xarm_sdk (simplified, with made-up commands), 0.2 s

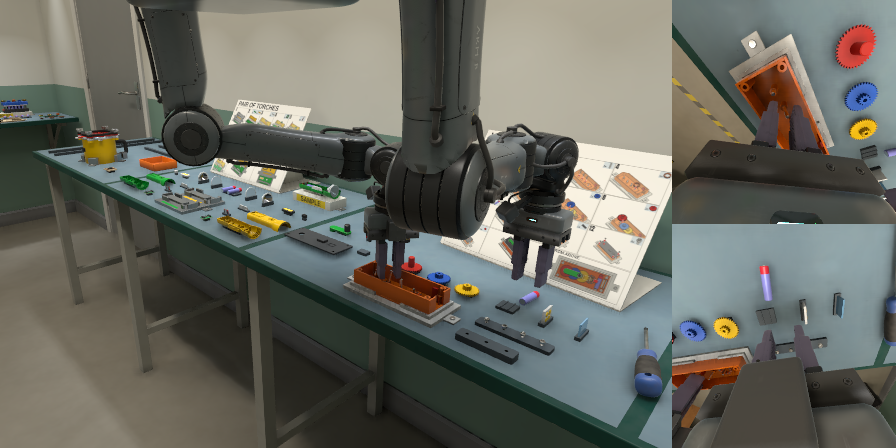R 415 -221 882, 0 0 -100, 0 -100 0, 30. L 312 5 849, 0 0 -100, 79 -61 0, 20. Base. Camera -362 -514 1245, 67 66 -34, 70 -71 0
right.set_servo_cartesian([415.0, -221.2, 881.5, -179.9, 0.0, -0.2])
right.set_gripper_position(267)
left.set_servo_cartesian([312.1, 4.5, 849.1, -179.9, 0.0, 52.5])
left.set_gripper_position(180)
base.move(0.0, 0.0, 0.0)

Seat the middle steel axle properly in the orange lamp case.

right.set_servo_cartesian([415.1, -221.2, 881.5, -179.9, 0.0, -0.2])
left.set_servo_cartesian([312.1, 4.5, 849.2, -179.9, 0.0, 52.5])
left.set_gripper_position(0)
